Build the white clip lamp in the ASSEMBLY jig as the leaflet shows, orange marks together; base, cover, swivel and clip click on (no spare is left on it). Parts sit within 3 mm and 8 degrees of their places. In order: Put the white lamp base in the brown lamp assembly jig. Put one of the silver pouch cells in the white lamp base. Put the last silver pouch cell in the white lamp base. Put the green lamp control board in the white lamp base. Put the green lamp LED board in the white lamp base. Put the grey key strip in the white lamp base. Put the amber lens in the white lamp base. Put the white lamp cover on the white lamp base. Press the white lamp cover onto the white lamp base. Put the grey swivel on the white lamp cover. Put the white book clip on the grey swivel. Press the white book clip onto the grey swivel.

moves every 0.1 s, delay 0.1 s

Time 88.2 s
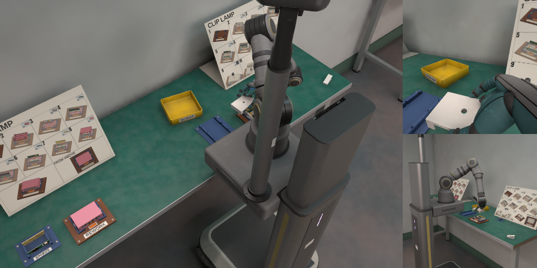C550 R541794535446569453434499575035t513508604i513573606m505538553e545699523

R524518503500504499500
R511511502
hold
hold
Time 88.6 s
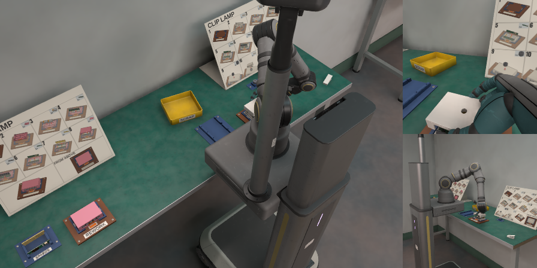C550 R553799537443569456438500579035t513508604i513573606m505538553e552707527

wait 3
R499500500
hold
hold
R500503500
R500507500501501500500
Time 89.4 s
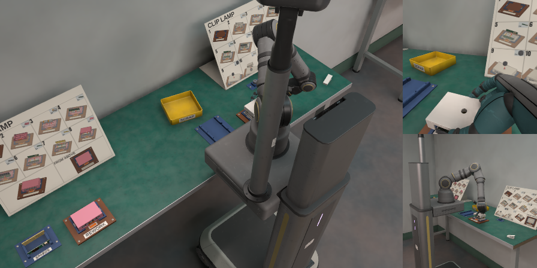C550 R553799537443570456438500579035t513508604i513573606m505538553e552707527

R500510500
R500510500
R500509500500500499500
R500507500
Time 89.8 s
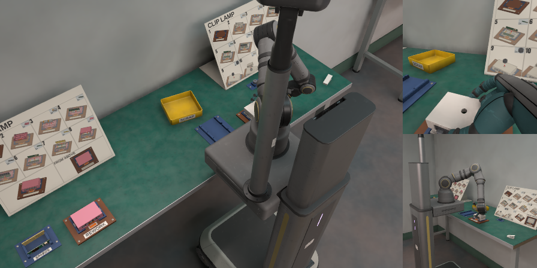C550 R553802537443570457439499579035t513508604i513573606m505538553e553709528

hold
hold
R500500500
hold
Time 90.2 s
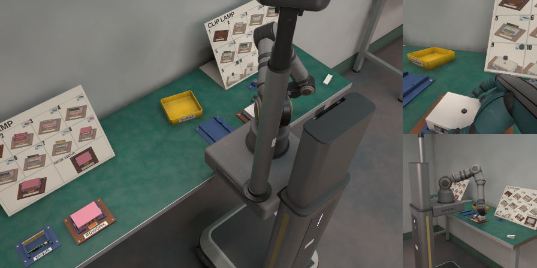C550 R553804537444570457439500579035t513508604i513573606m505538553e553710529

hold
Rt500505500i500494500
R499501500t499500500i500499500
Rt500499500i500501500
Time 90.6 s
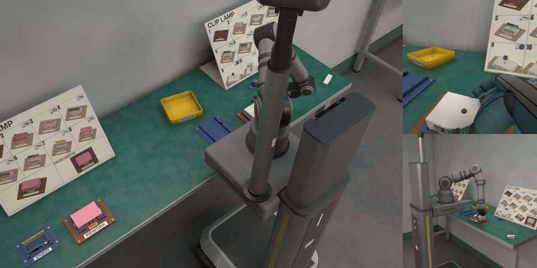C550 R553804537444570457439500579035t513508604i513573606m505538553e553710529

R500500500t500498500i500502500
R500499500t500498500i500502500
R499497500t500497500i500503500
R497492498t500493500i500505500m500499504
R496487494t500494500i500504500m500499506
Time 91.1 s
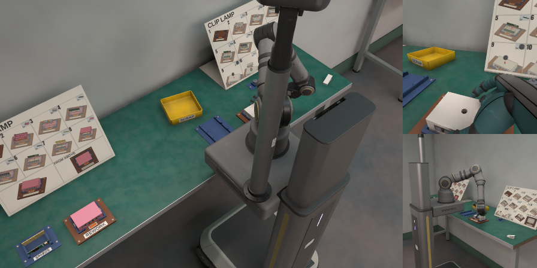C550 R553804537444570457439500579040t513505604i513576605m505538553e553710529

R507489482i500501500m500499507
R518495471m500500505
R518500475m500500504
R510501487
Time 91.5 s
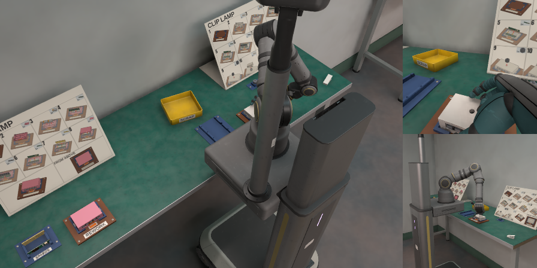C550 R555801531444570457439500579047t513499604i513579606m505536560e553707527

R502500497
hold
hold
R500503500
R500506500
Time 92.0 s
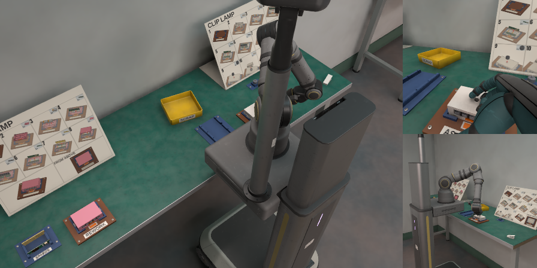C550 R557801528444570457439500579047t513499604i513579606m505536562e555708528

R500508500
R499508500
R499510500i498500500
R498511500i498500500
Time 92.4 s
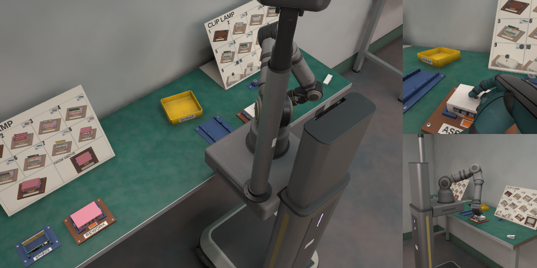C550 R558803528443570457439499579047t513499604i515580606m505536562e556709528

Ri495500499
hold
Ri493499499
Ri492498500
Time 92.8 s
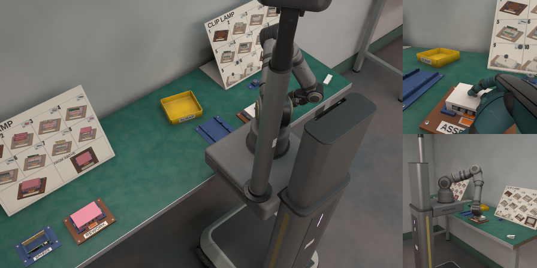C550 R558804528442570459439497580047t513499604i518581605m505536562e558711529

Ri491498500
R496505500t500503500i493494500
R498496500498500498500t500509500i495488500
R500486504499501499500t500512500i496486500
R503479520499504500500t500512500i497486500
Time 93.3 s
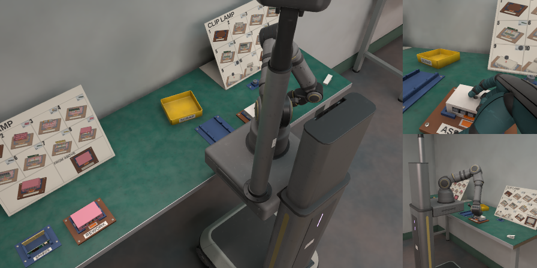C550 R558803528441570459439496579044t513501604i516579605m505536562e557710529

R505477539498506501500t500510500i500495500
R505483553498509501500t500502500i500495500
R505489558497510502500t500502500
R505495559498511502500t500502500
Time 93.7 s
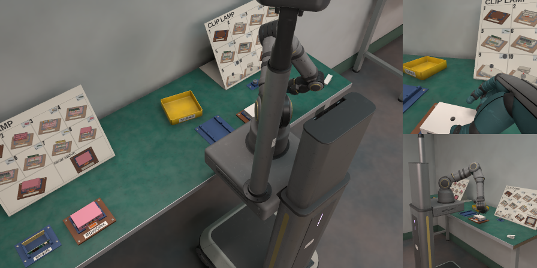C550 R559796542438568462446497584025t513513605i513565605m505536562e557706527

R505499560498511502500t500500499
R505504559498512501500t500505499i500494499m500500499
R505507559498512501500t500502500i500499500m500500501
R505512558499512502500t500503500i500498500m500500501
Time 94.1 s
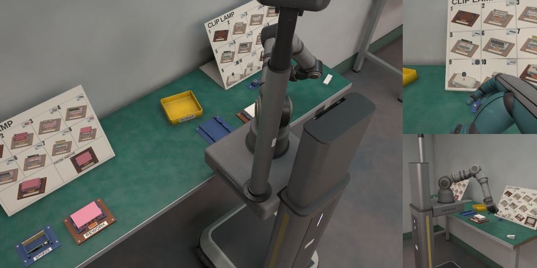C550 R560795561432566467456499590022t513515604i513562605m505536562e559710528

R504516554499511502500t500500501i500503501
R503513537i500502500
R501507518
R500502505501502500500
